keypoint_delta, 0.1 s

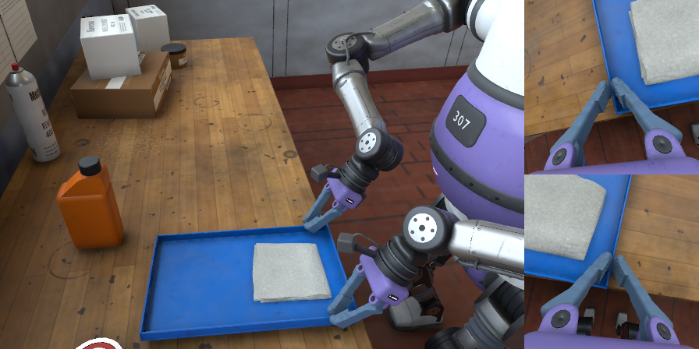R 105 619 653, -58 81 -12, -10 7 99, 3. L 127 604 419, -58 81 -11, -10 7 99, 3. Camera 645, 0 60 80, 100 0 0

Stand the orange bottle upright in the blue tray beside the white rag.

R492501509502497489502499480 L497483510502500478502498487
